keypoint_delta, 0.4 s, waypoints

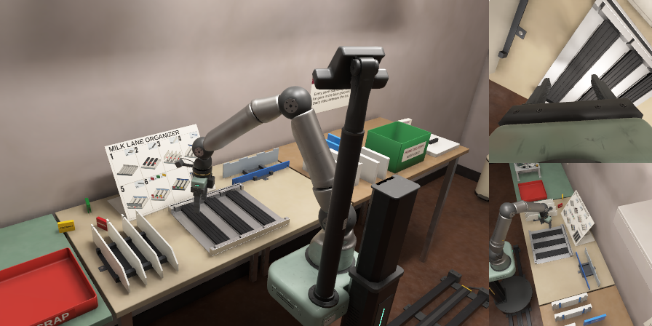R -124 799 1255, -4 100 1, 18 0 98, 80. Base. Camera 917, 2 45 89, 100 -5 0

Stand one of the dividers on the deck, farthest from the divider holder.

R480474486543499494442500487 B500500500
